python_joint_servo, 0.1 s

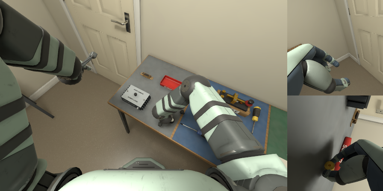R joints 84 -6 25 87 57 55 -22, 515 -169 13, 35 -64 -68, 88 48 1, 7, tips 13 26 105, 13 54 106, 6 37 63, -8 34 56. L joints 151 -7 -1 127 20 27 70, 540 263 329, 53 -19 -83, -56 -81 -18, 18, tips 13 -18 105, 13 -61 106, 6 -37 62, -9 -34 55. Torso joints 830. Base. Head 0 58. Camera 124 1 746, 53 0 -85, 0 -100 0
right.servo_j([1.474, -0.113, 0.431, 1.520, 0.990, 0.955, -0.391])
right.gripper.move(0.007)
right.move_thumb(0.013, 0.026, 0.105)
right.move_index(0.013, 0.054, 0.106)
right.move_middle(0.006, 0.037, 0.063)
right.move_ring(-0.008, 0.034, 0.056)
left.servo_j([2.637, -0.115, -0.011, 2.225, 0.355, 0.464, 1.218])
left.gripper.move(0.018)
left.move_thumb(0.013, -0.018, 0.105)
left.move_index(0.013, -0.061, 0.106)
left.move_middle(0.006, -0.037, 0.062)
left.move_ring(-0.009, -0.034, 0.055)
torso.move(0.830)
base.move(0.000, 0.000, 0.000)
head.move(0.001, 1.013)

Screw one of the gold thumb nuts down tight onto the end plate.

right.gripper.move(0.000)
right.move_thumb(0.013, 0.033, 0.103)
right.move_index(0.014, 0.047, 0.103)
right.move_middle(0.006, 0.037, 0.060)
right.move_ring(-0.008, 0.034, 0.054)
left.move_index(0.012, -0.061, 0.105)
head.move(-0.002, 1.011)
